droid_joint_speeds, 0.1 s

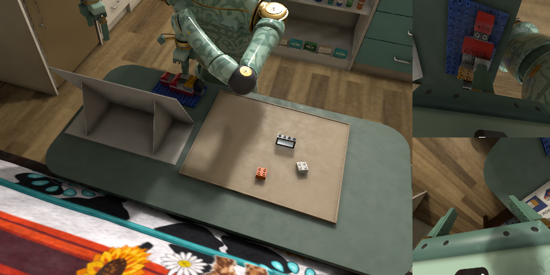R joints 139 74 -90 124 -120 134 -157, 455 -332 183, 0 0 -100, 35 94 0, 110. L joints 106 12 -77 126 138 -130 -100, 386 9 80, 0 0 -100, -99 -15 0, 0. Torso joints 90. Base. Camera 1272 590 957, -56 -31 -77, -50 87 2

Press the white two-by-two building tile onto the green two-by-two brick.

[0.00, 0.00, 0.00, 0.00, 0.00, 0.00, 0.00, 0.00, -0.12, 0.01, -0.05, 0.00, -0.14, -0.01, -0.02, 1.00, 0.000, 0.000, 0.000, 0.00]
